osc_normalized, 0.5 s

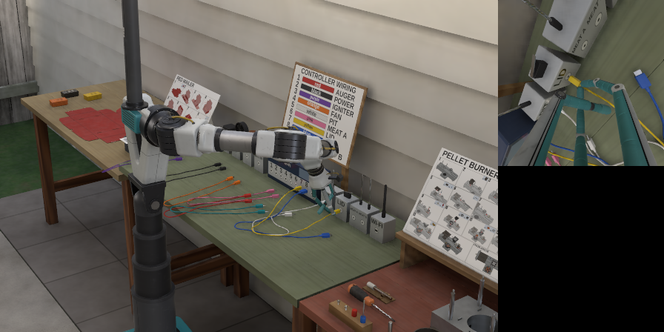R 623 -267 47, 42 3 -91, -91 -6 -42, 32, tips 0 54 154, 6 2 199, -7 3 199. Base. Camera -908 -2318 1330, 46 80 -40, 87 -50 0

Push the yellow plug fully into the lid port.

[0.000, 0.000, 0.000, 0.000, 0.000, 0.000, 0.72, 0.000, 0.000, 0.000, 0.069, 0.036, 0.025, -0.058, 0.038, 0.029, 0.000, 0.000, 0.000]
